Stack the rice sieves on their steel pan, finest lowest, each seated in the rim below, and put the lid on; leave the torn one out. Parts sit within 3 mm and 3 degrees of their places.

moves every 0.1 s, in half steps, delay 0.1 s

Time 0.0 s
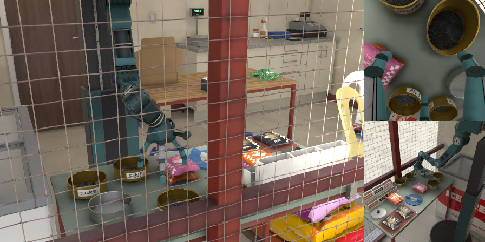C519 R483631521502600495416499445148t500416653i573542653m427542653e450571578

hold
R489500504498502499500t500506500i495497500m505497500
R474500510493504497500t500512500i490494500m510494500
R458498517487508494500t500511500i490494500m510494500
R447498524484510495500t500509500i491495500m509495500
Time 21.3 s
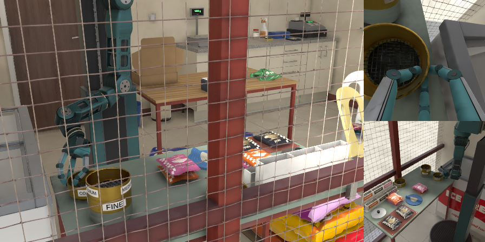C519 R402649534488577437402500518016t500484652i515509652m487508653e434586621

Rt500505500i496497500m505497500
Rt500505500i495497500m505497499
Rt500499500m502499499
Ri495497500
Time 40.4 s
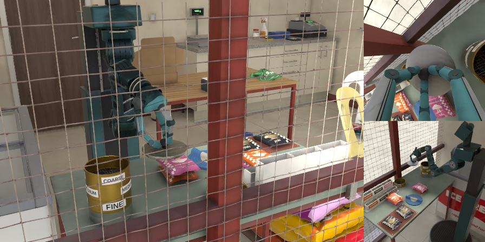C519 R483598496533590470434544561021t500481652i516509652m483510652e447609560

R386498508500516503500
R390504512502516501500
R397510512502514501500
R420514513502512501500
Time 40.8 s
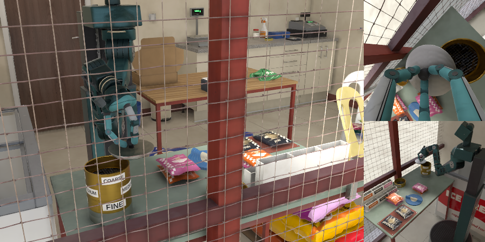C519 R459598497529590467441544568021t500481652i516509652m483510652e434610561

R443514510500508503500
R471510507
R490504502502502501500t500512495i485493492
Ri485493492
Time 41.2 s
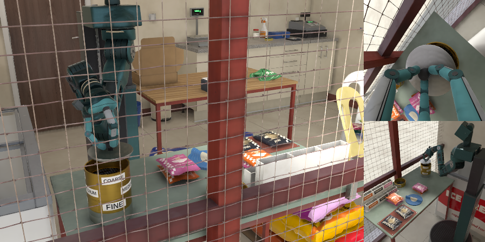C519 R446600499526590466445543572021t500481652i516509652m483510652e427612564

Ri485493492
R498500499i485493492
R491514495498500499500i485493492
R485530490497500497500i485493492
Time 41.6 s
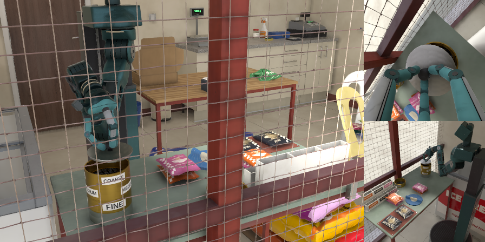C519 R446601499526591467445542572021t500481652i516509652m483510652e427612564

R486536491i484493492
R491530495498500499500i484493492
R497526497i484493492
R500522500i484493492
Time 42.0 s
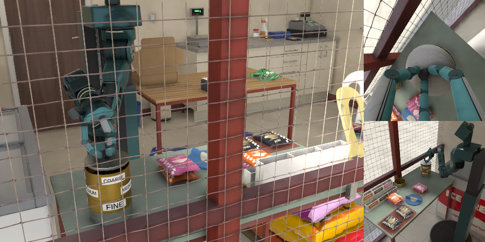C519 R444607497527590465446544572021t500481652i516509652m483510652e426616568

R502514501i484493492
R500506500i484493492
R500500500i484493492
Ri484493492
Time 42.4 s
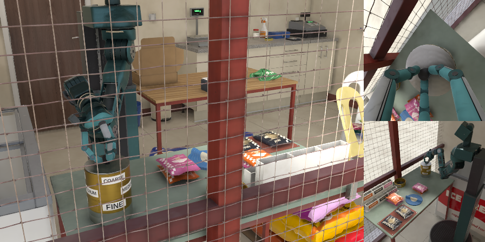C519 R444610497527590465446544572021t500481652i516509652m483510652e427618570

Rt500509496i488495494m513493493
Rt500503499i496498498m504497498
Rt500499500i501500500m499500500
Rt500499500m499501500
Rt500498500i501501500m499501500
Rt500498500i502501500m498501500
hold
Rt500498500
R500496500t500498500i502501500m498501500
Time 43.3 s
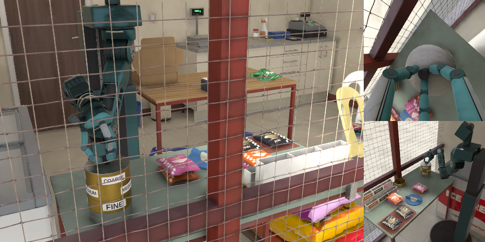C519 R444610497527590465446544572028t500477653i519511652m480511652e427618570

R500480500496500499500t500492500i507504500m494504500
R497462500493500499500t500498500i503501500m498501500
R487444503490502500500t500494500i506504500m494503500
R472436506490506500500t500491500i509505500m491505500
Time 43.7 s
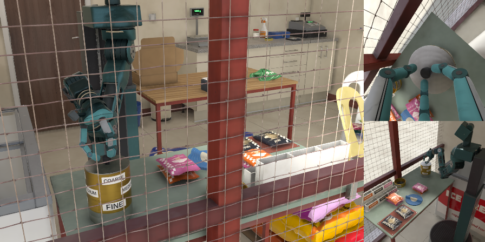C519 R444606497527589463446546570038t500472653i524514652m476514652e426617569

R443448513490514500500t500485500i513508500m487508500
R417470520493520499500t500485500i513508500m487508500
R403484527494522501500
R404488530496522502500
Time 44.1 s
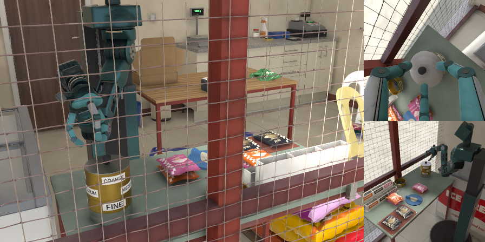C519 R433596499524586455452551572064t500459653i535520652m465520653e420614567

R412488532496522502500
R424490531496520502500
R440492526497516500500
R455494520497512500500
